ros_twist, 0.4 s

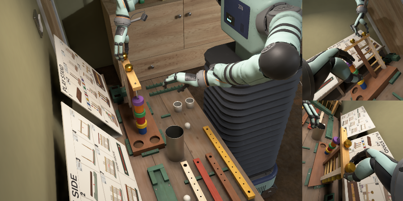R 547 -53 298, 0 0 -100, 62 78 0, 33, tips 13 16 104, 18 62 105, 4 62 105. L 410 130 220, 43 -44 -79, -81 22 -55, 46, tips 13 -10 104, 18 -69 105, 3 -69 105. Base. Camera 691 941 882, -18 -75 -64, -95 30 -9

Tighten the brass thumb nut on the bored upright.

right_twist: {linear: {x: 0.002, y: -0.001, z: -0.004}, angular: {x: 0.00, y: 0.00, z: -0.02}}
right_gripper: {position: 0.025}
right_thumb: {thumb_x: 0.000, thumb_y: 0.015, thumb_z: 0.000}
right_index: {index_x: -0.001, index_y: -0.013, index_z: 0.001}
right_middle: {middle_x: 0.000, middle_y: -0.015, middle_z: 0.000}
left_twist: {linear: {x: 0.000, y: 0.000, z: 0.000}, angular: {x: 0.00, y: 0.00, z: 0.00}}
left_gripper: {position: 0.047}
left_thumb: {thumb_x: 0.000, thumb_y: 0.000, thumb_z: 0.000}
left_index: {index_x: 0.000, index_y: 0.000, index_z: 0.000}
left_middle: {middle_x: 0.000, middle_y: 0.000, middle_z: 0.000}
cmd_vel: {linear: {x: 0.000, y: 0.000}, angular: {z: 0.000}}
